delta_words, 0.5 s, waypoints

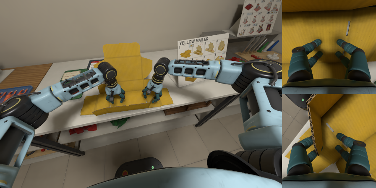R 60 470 364, -17 98 -3, -84 -13 53, 38, tips 19 -29 131, 19 26 131, -19 26 131, -19 -26 131. L -154 483 357, 0 100 3, -99 0 -10, 36, tips 19 26 131, 19 -26 131, -19 -26 131, -19 26 131. Base. Head -10 50. Camera 501, 0 77 64, 100 0 0

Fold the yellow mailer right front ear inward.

R left 80 down 2 near 1 tipaway 4 ccw 22 tipleft 1 close 4t499504500i500500500m500501500r500500500 L left 2 down 13 near 2 tipaway 0 close 15t501500501i500508499m500500500r500499500 B500500500
